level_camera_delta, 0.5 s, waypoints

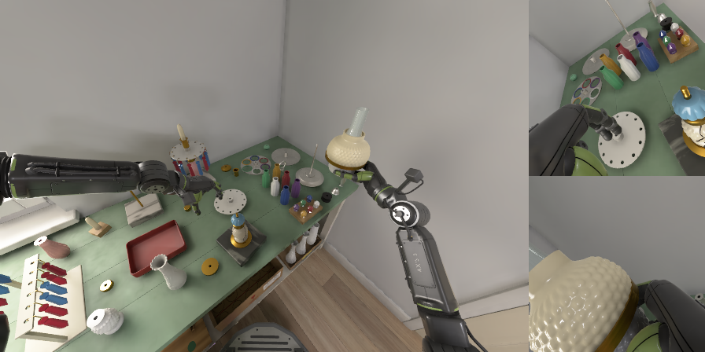R 258 376 453, -82 11 57, 57 0 82, 72, tips 15 5 124, 23 91 125, 5 93 125, -10 43 56, -22 41 51. L -193 486 380, 0 100 0, -60 0 -80, 74, tips 15 -2 124, 24 -91 126, 7 -92 125, -10 -41 66, -21 -39 60. Base. Head 1 43. Camera 666, 0 68 73, 100 0 0

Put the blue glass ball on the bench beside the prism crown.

R500498500500500500485t506556483i498470497m501469493r499499500l500500500 L561473473500437499501t500500500i500500500m500500500r500500500l499500500 B500500500 E500500
